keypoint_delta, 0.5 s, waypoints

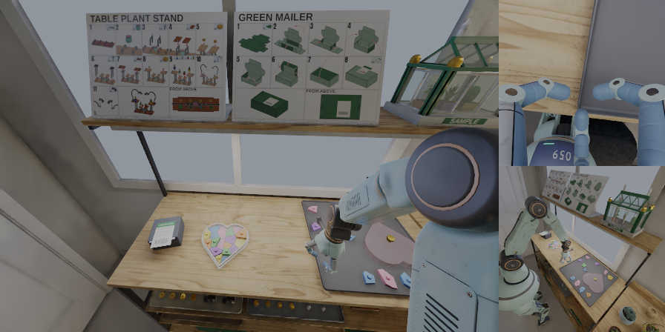R 274 652 310, -1 100 0, 91 1 -42, 31, tips 0 -24 132, 20 11 133, -21 11 133. Base. Camera 722, 0 58 81, 100 0 0

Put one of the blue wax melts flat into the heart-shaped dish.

R643505461534501532473500468t500500501i500500500m500500500 B500500500
